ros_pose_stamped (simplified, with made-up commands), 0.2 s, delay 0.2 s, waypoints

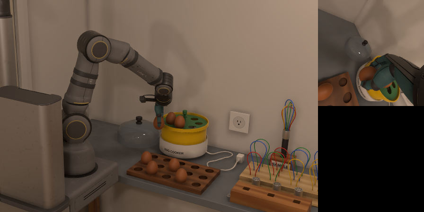R 435 -118 1004, 0 0 -100, 88 47 0, 35, tips 13 15 104, 18 64 105, 3 62 105. Base. Camera -1159 -934 1701, 84 43 -33, 47 -88 3
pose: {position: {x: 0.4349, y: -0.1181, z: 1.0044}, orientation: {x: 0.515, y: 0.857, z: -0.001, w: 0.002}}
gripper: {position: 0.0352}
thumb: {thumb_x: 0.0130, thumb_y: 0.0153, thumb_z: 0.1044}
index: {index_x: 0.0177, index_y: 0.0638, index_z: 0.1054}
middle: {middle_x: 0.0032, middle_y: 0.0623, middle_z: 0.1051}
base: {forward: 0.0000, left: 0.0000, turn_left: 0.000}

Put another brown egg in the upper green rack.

pose: {position: {x: 0.4673, y: -0.1480, z: 1.0415}, orientation: {x: 0.514, y: 0.858, z: 0.003, w: 0.002}}
gripper: {position: 0.0203}
thumb: {thumb_x: 0.0138, thumb_y: 0.0252, thumb_z: 0.1025}
index: {index_x: 0.0174, index_y: 0.0568, index_z: 0.1045}
middle: {middle_x: 0.0034, middle_y: 0.0586, middle_z: 0.1041}
base: {forward: -0.0009, left: 0.0000, turn_left: 0.000}
